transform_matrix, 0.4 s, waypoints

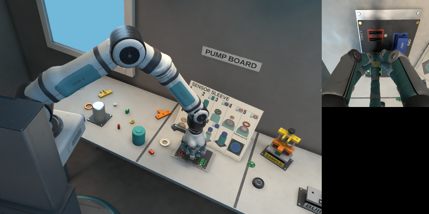R 301 -534 804, -1 -6 -100, 35 -94 5, 14, tips 0 -13 145, 12 -4 145, 9 13 146, -9 12 147, -14 -4 146. Base. Camera -483 -491 1754, 74 11 -67, 21 -98 6
matrix: 0.937 0.350 -0.012 0.301 0.349 -0.935 -0.058 -0.534 -0.031 0.050 -0.998 0.804; gripper: 0.014; thumb: 0.000 -0.013 0.145; index: 0.012 -0.004 0.145; middle: 0.009 0.013 0.146; ring: -0.009 0.012 0.147; little: -0.014 -0.004 0.146
base: 0.000 0.000 0.000

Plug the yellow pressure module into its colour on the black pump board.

matrix: 0.937 0.350 -0.012 0.300 0.349 -0.935 -0.058 -0.533 -0.031 0.050 -0.998 0.795; gripper: 0.016; thumb: -0.002 0.005 0.134; index: -0.009 0.011 0.128; middle: -0.015 -0.013 0.120; ring: 0.013 -0.020 0.115; little: 0.019 0.010 0.117
